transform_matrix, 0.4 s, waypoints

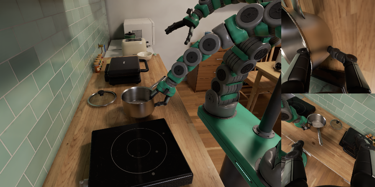R 252 -429 1249, 78 22 -59, 46 -85 28, 126, tips 0 -75 146, 12 74 147, -12 74 147. L 435 -206 969, 47 -19 -86, -80 32 -51, 0, tips 0 4 143, 12 -11 146, -12 -10 146. Camera 597 489 1470, -11 -85 -52, -99 16 -5
right matrix: 0.437 0.456 0.775 0.252 0.485 -0.845 0.224 -0.429 0.757 0.278 -0.591 1.249; gripper: 0.126; thumb: 0.000 -0.075 0.146; index: 0.012 0.074 0.147; middle: -0.012 0.074 0.147
left matrix: -0.375 -0.799 0.471 0.435 -0.927 0.324 -0.188 -0.206 -0.003 -0.507 -0.862 0.969; gripper: 0.000; thumb: 0.000 0.004 0.143; index: 0.012 -0.011 0.146; middle: -0.012 -0.010 0.146

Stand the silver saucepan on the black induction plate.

left matrix: -0.375 -0.791 0.483 0.435 -0.927 0.316 -0.202 -0.203 0.007 -0.524 -0.852 1.000; thumb: 0.000 -0.020 0.127; index: 0.012 0.012 0.134; middle: -0.012 0.013 0.134
